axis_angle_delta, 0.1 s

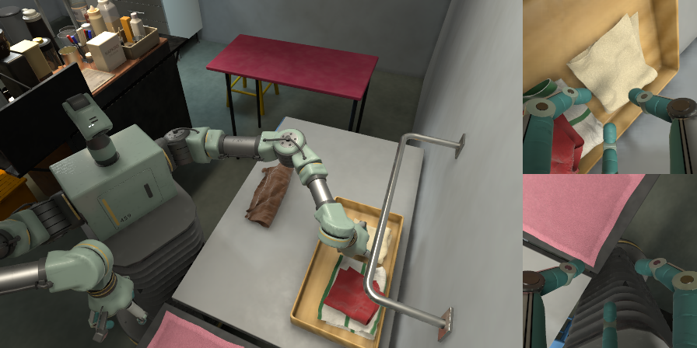R 378 -172 958, 0 0 -100, -91 -41 0, 69, tips 0 -43 146, 37 21 146, -37 21 147. L 626 447 853, 11 55 -83, -40 79 47, 52, tips 0 34 147, 29 -17 147, -29 -17 147. Base. Camera 850 -114 1769, -53 43 -73, 67 74 -4

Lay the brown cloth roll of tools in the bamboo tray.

right position: 0.0 0.0 0.0; gripper: 6.9; thumb: 0.0 0.0 0.0; index: 0.0 0.0 0.0; middle: 0.0 0.0 0.0
left position: -0.6 -0.2 2.1; rotation: -0.87 -0.43 -0.24 2.3; gripper: 5.7; thumb: 0.0 0.2 0.0; index: 0.2 -0.1 0.0; middle: -0.2 -0.1 0.0
base: 0.0 0.0 0.0
